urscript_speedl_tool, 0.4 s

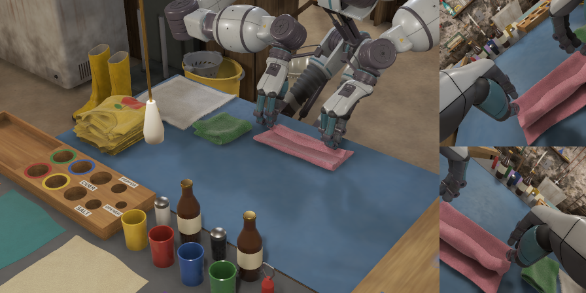R 121 930 1553, -7 100 -6, -51 -9 -85, 10, tips 21 43 153, 30 73 154, 6 74 154. L 284 929 1434, -5 100 -7, 72 8 68, 10, tips 21 -43 153, 30 -73 154, 6 -74 154. Base. Camera 1805, -2 55 84, 100 3 0

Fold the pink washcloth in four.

speedl(in_tool([0.008, 0.030, 0.075, 0.29, 0.03, -0.02]), a=5) # right
rq_move(248) # right
set_thumb([0.001, 0.013, -0.004]) # right
set_index([0.000, -0.008, -0.002]) # right
set_middle([0.000, -0.001, -0.001]) # right
speedl(in_tool([-0.001, -0.027, 0.074, -0.30, 0.02, 0.00]), a=5) # left
rq_move(249) # left
set_thumb([0.001, -0.009, -0.004]) # left
set_index([0.000, 0.006, -0.002]) # left
set_middle([0.001, 0.001, 0.000]) # left
set_base([0.000, 0.000, 0.000])
